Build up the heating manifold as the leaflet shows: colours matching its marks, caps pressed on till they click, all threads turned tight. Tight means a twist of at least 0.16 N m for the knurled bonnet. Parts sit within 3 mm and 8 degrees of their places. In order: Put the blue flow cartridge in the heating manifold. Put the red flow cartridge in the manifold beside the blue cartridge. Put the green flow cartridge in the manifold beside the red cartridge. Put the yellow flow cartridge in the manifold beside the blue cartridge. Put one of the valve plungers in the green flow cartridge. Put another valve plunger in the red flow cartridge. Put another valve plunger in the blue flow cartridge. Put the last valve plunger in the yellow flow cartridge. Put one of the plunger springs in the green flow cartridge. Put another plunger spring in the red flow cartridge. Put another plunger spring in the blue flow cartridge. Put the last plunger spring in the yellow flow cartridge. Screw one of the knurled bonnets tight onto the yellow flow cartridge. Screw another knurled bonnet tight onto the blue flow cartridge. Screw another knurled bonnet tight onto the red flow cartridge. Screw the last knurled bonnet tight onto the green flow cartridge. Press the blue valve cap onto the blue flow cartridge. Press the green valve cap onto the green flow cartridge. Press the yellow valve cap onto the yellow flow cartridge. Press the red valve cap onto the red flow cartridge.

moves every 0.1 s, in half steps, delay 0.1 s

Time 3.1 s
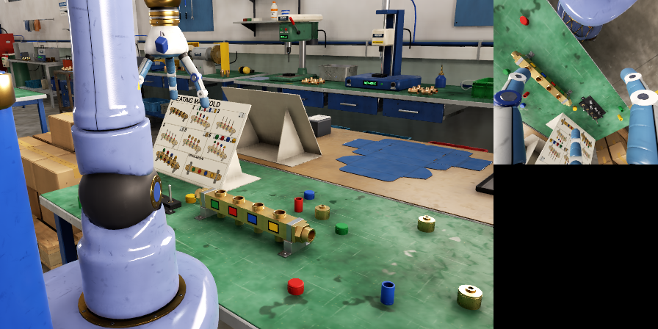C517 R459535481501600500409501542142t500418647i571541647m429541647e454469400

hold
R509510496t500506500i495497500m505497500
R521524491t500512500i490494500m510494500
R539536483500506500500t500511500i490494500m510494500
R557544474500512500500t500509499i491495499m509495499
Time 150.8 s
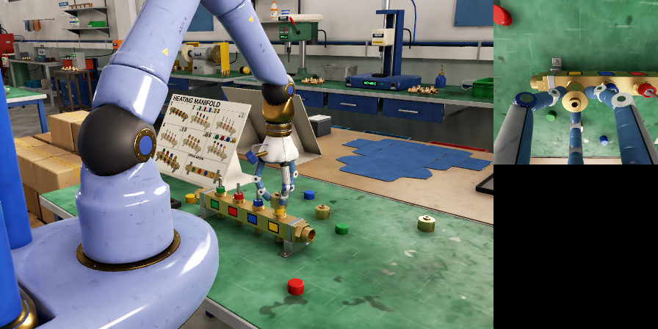C517 R516595493500600500472500596034t500475646i521512646m478512646e477473454

R501510498
R500510500
R500508500
R500508500
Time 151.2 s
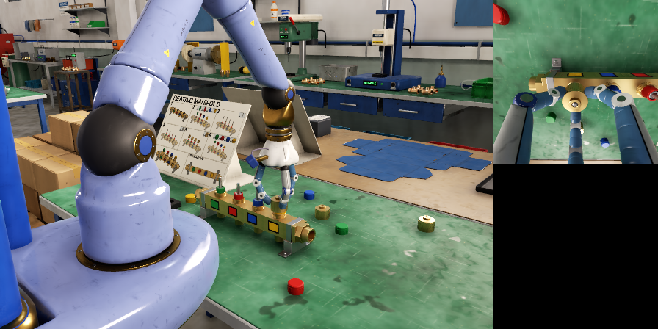C517 R516597493500600500472500596034t500475646i521512646m478512646e477474455

R500508500
R500510500
R498510499
R498508499
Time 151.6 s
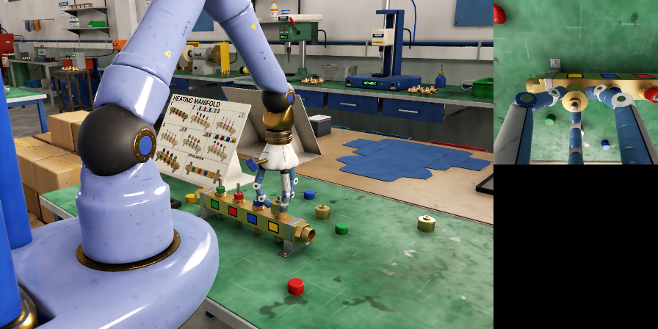C517 R516599493500600500472500596034t500475646i521512646m478512646e478475456

R500498500
hold
hold
hold
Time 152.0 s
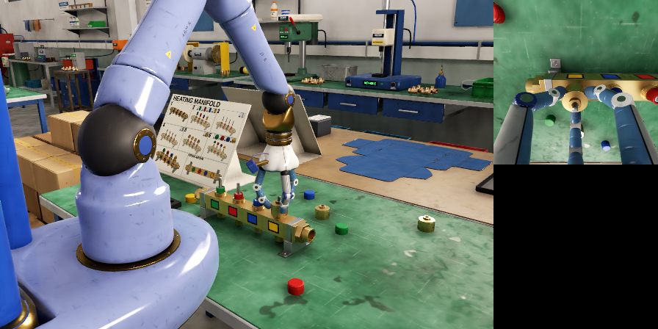C517 R516600493500600500472500596034t500475646i521512646m478512646e478475456

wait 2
R498500499500506500500
R498500499500534500500t500513494i487490493
R498500499500564500500
R500500500500588500500
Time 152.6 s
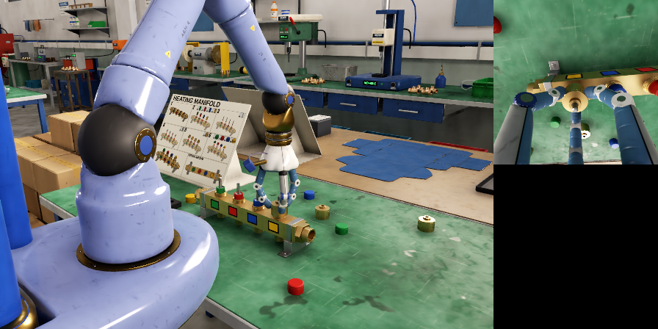C517 R516600493500600500489500599033t500475646i521511646m478513646e478476457

R500500500500600500500
R500498500500604500500
R500498500500606500500
R498500499500606500500e466512525
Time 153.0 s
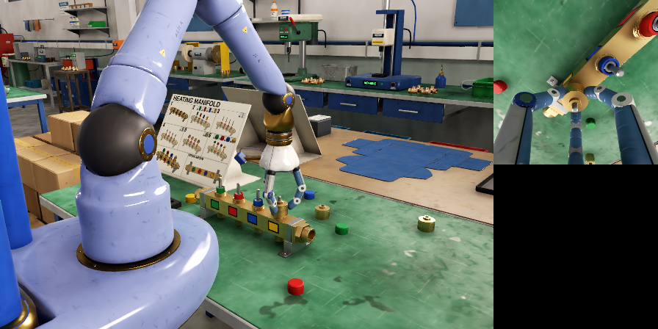C517 R517600493500600500559500581034t500475646i521511646m478513646e473477461

R500500500500606500500
R500498500498604499500
R500498500498606499500
R500498500501606498500m513489493
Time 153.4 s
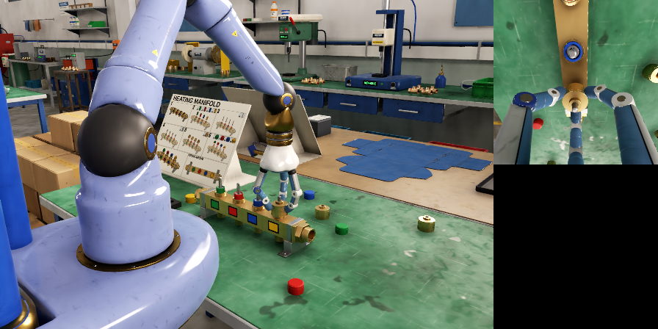C517 R517600493500600500599500514034t500475646i521511646m478513646e466480466

R500498500501606498500
R500498500500604500500
R500498500500604500500e468522526
R500498500501604498500
